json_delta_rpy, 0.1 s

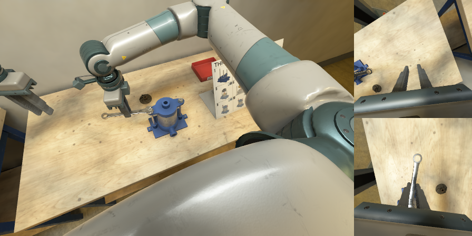R 497 0 180, 0 0 -100, 95 -32 0, 17. L 603 269 236, 0 0 -100, 42 91 0, 30. Base. Head -28 60. Camera 116 -30 689, 44 -24 -86, -47 -88 0

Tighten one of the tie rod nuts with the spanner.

{"right": {"position": {"x": 3.8, "y": -1.5, "z": -0.1}, "rotation": {"roll": 0.1, "pitch": 0.2, "yaw": -2.7}, "grip": 0.00}}
